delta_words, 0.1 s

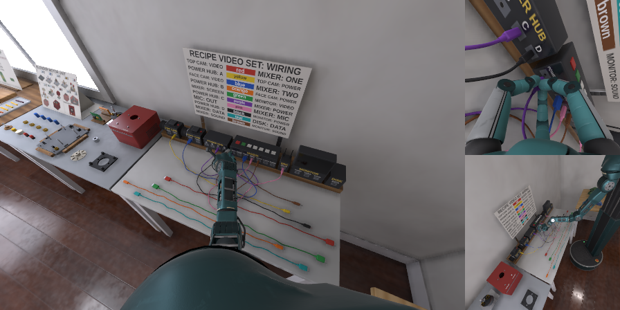R -11 716 601, 32 49 81, 90 -43 -9, 2, tips 0 -13 152, 1 1 146, -12 7 151. Base. Head -18 50. Camera 794, 0 76 65, 100 0 0

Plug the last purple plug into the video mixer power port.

R right 2 away 5 close 2t499516491i496498497m517483486 B500500500
